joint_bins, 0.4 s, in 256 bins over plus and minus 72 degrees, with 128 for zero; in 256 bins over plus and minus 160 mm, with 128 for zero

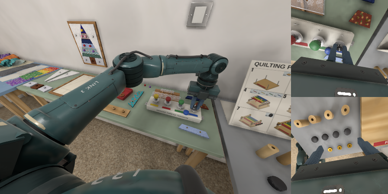R joints 25 114 -22 112 112 -86 11, 314 -475 141, 0 0 -100, 0 -100 0, 110. L joints 97 -6 -96 56 100 -89 62, 514 -79 69, 0 0 -100, 1 -100 0, 18. Torso joints 249. Base. Head 21 40. Camera 109 30 407, 72 27 -64, 35 -94 0

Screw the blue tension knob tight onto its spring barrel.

128 128 128 128 128 128 128 255 128 128 128 128 128 127 128 64 128 128 128 128 128 128
